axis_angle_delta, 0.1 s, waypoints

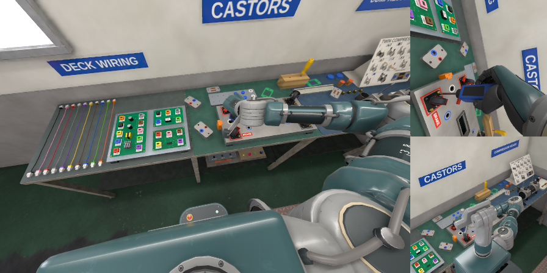R 499 -218 230, 31 -41 -86, 86 50 7, 35, tips 6 22 123, 22 70 125, 4 73 126, -12 77 121, -27 88 110. Base. Head -10 60. Camera 119 -17 717, 49 -8 -87, -17 -98 0

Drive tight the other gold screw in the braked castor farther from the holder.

position: -0.1 -0.2 4.9; rotation: -0.11 -0.15 -0.98 0.7; gripper: 2.0; thumb: 0.5 4.2 -1.7; index: -0.1 -2.2 -0.7; middle: 0.0 -1.5 -0.5; ring: 0.0 -0.5 0.0; little: 0.0 0.0 0.0
base: 0.0 0.0 0.0
head: 0.1 -0.1
